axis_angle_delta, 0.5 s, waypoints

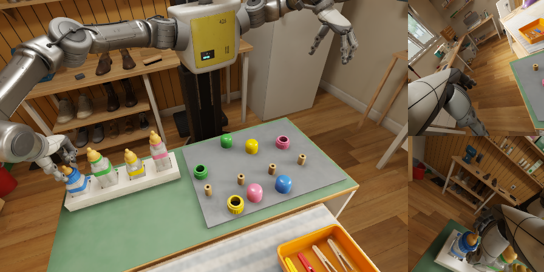R 486 -685 978, -1 0 -100, -98 18 1, 58, tips 13 14 134, 26 87 135, 7 87 136, -11 44 71. L 530 241 1096, 0 0 -100, -96 -29 0, 104, tips 9 10 133, 25 -112 135, 7 -113 135, -11 -113 131. Base. Camera 1024 -445 1413, -70 26 -66, 42 90 -9

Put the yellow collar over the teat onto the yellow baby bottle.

right position: 2.8 4.3 8.0; rotation: 0.00 0.01 1.00 29.6; gripper: 5.8; thumb: 0.0 0.0 0.0; index: 0.0 0.0 0.0; ring: 0.0 0.0 0.0
left position: 0.0 0.1 0.0; rotation: -0.94 -0.34 0.01 0.1
